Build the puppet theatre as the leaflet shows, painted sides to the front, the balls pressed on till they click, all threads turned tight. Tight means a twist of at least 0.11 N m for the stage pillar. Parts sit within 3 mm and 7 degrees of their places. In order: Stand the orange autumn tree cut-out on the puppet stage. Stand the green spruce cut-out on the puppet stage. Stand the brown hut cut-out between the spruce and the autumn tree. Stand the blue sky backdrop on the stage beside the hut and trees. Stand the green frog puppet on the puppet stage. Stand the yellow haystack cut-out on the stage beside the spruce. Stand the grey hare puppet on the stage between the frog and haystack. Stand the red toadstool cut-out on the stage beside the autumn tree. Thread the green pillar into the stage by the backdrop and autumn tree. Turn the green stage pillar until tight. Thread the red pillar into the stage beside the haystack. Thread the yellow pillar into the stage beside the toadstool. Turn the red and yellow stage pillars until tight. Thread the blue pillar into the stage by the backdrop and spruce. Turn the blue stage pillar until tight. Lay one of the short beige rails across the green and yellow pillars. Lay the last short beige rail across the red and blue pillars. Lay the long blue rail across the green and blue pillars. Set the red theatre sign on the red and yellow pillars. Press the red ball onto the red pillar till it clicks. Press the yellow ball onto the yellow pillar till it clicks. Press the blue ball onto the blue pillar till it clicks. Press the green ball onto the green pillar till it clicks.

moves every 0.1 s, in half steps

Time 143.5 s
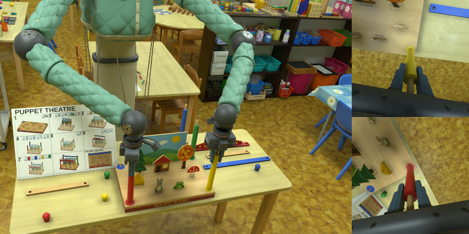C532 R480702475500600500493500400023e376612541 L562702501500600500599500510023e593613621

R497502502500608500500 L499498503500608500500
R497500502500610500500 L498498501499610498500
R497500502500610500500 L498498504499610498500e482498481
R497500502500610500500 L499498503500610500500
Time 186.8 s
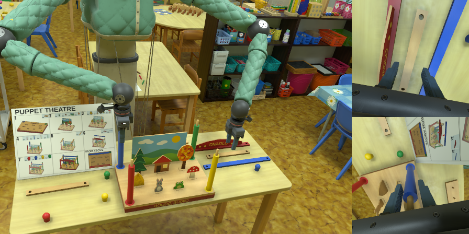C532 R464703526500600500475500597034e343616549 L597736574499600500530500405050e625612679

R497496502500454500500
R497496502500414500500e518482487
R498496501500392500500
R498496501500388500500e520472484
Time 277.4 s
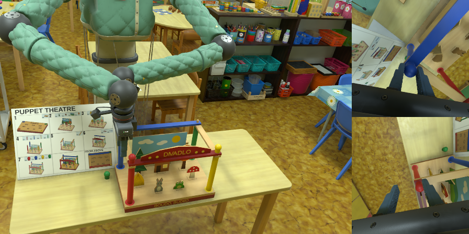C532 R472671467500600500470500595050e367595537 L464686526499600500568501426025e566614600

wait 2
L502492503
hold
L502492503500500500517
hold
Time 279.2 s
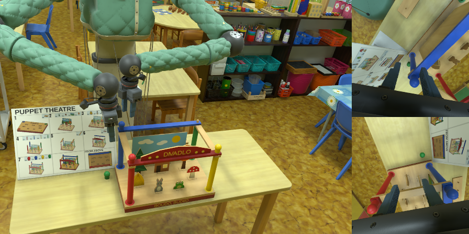C532 R457683502508600502470501596050e338600546 L470680541500600500569500428042e577611606

R462562589503500494500 L536564590500498500500
R469578574 L535566588502498499500
R477592552502500496500 L531566586502498499500
R489604529e513552511 L532566583500498500500
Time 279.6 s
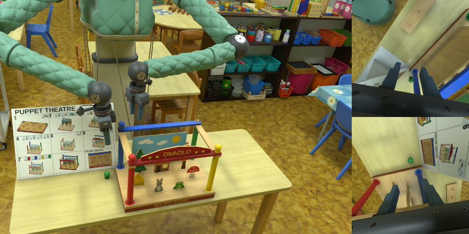C532 R451697514511599503470500596050e329608552 L476692557500600500570500428042e586618616

R495612512e528552505 L533566580500496500500
R502610503e539554503 L529556571
R502610503e540556505 L525546559
R501598502 L517532546
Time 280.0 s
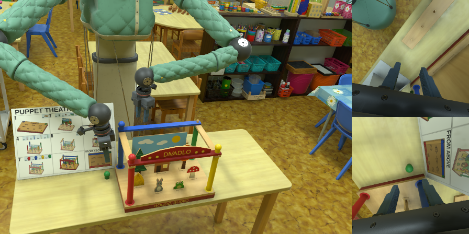C532 R451723516512599504470499596050e334618554 L483706572500600500571500430042e593624627

R499584503 L509520532
R498562501 L505506516
R501542502 L502502508
R501522502
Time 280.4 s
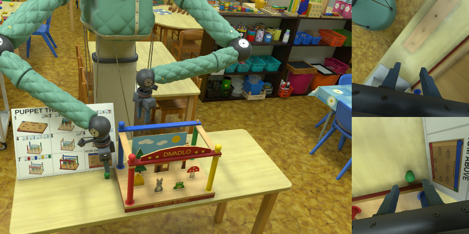C532 R451736515512599504470500596050e338625555 L484708575500600500571500430042e594625629

hold
R501498502
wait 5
R504496502 L498498501
hold
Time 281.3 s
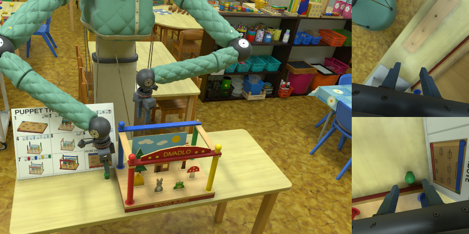C532 R451737515512599504470500596050e338626556 L484708575500600500571500430042e594625629

hold
R502496503 L502498503
hold
R502498503
R501512502
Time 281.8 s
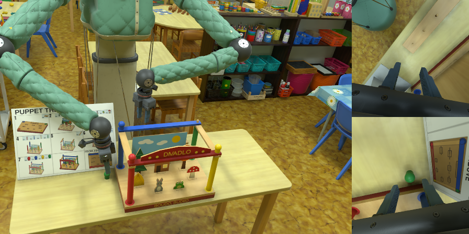C532 R451737516512599504470500596050e338626555 L484708575500600500571500430042e594625629

R499528503498498501500
R499540503
R500540504e530520499
R502530503
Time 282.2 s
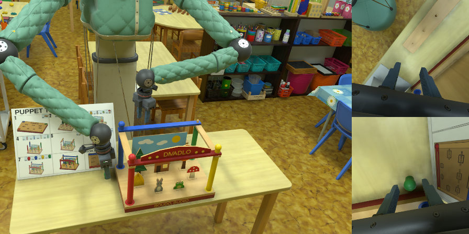C532 R451745516512599503469500595050e341629556 L484708575500600500571500430042e594625629

R501516502
R499506503
hold
hold
R501496502500500500460
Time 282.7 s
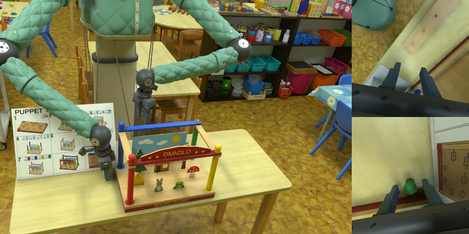C532 R451747516512599503470500595050e342630556 L484708575500600500571500430042e594625629

R501496502500500500460
R501496502500500500460
R501496502500500500462
hold
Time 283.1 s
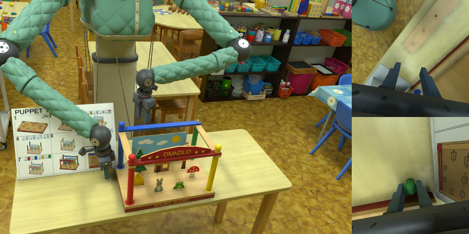C532 R451747515512599504470500595025e342630556 L484708575500600500571500430042e594625629

hold
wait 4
R502478503
R502454503
R499422503
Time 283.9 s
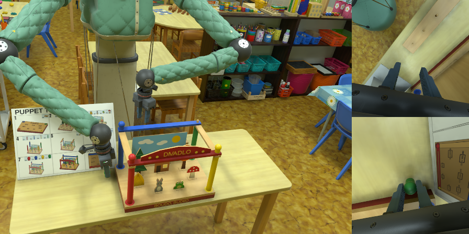C532 R451744515512599503470500595025e340628556 L484708575500600500571500430042e594625629

R499400503
R501380502e482452485
R502380503e486448483
R502378503e487450485
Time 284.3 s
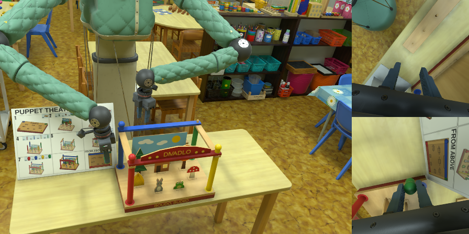C532 R451721516512599503470501595025e334618554 L484708575500600500571500430042e594625629

R501380502e484452488
R504380502e490452487
R505380504
R517378509501498502500
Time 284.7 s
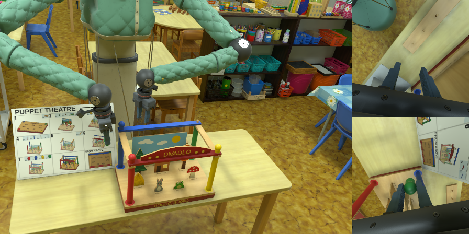C532 R451696516512599503470501595025e329607552 L484708575500600500571500430042e594626629

R527384514501496502500
R546394520500492500500
R562400527500488500500e548472472
R579416533500486500500e571478466
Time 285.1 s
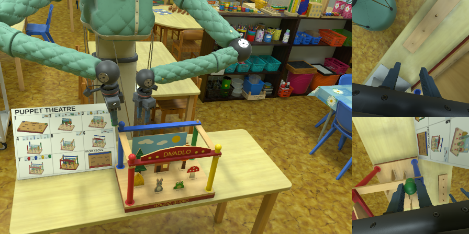C532 R460674519511599504465500594025e332600548 L484708575500600500571500430042e594625629

R592434539500484500500e586484464
R601452543500484500500
R604466544500482500500
R609480545500480500500
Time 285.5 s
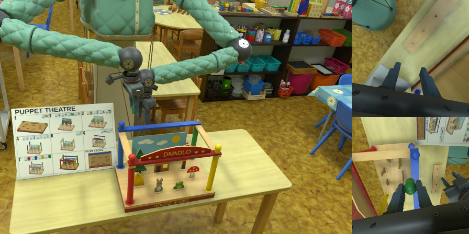C532 R480664526511599505454500589025e349597542 L484708575500600500571500430042e594625629

R610490547500480500500
R611498549499482498500e619512482
R610504547499482498500e618512487
R609508545499482498500e621514493
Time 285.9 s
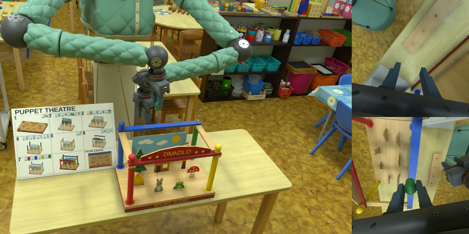C532 R502664535510599507442500582025e371598538 L484708575500600500571500430042e594625629

R609510548500480500500
R608512546500480500500
R607516545499482498500
R604520544499482498500
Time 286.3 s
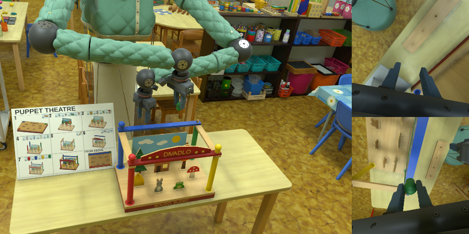C532 R525667544509599508432500573025e394601538 L484708575500600500571500430042e594625629

R602526545499482498500
R587534538500484500500
R568542530499488498500
R541542518499492498500
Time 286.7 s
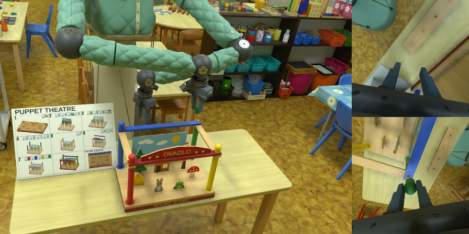C532 R543673551507599509424499565025e414606542 L484708575500600500571500430042e594625629

R514534508
R499520503
hold
hold
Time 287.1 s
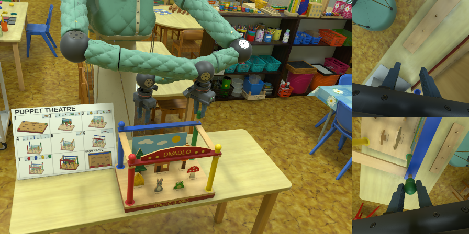C532 R547680552508599509423500563025e416609543 L484708575500600500571500430042e593625629

R498498501
hold
hold
hold
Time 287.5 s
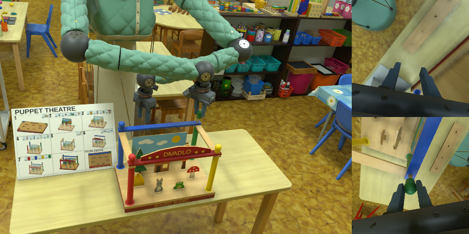C532 R547680552508599509423500563025e417609543 L484708575500600500571500430042e594625629

hold
R494496501
R491496501
hold
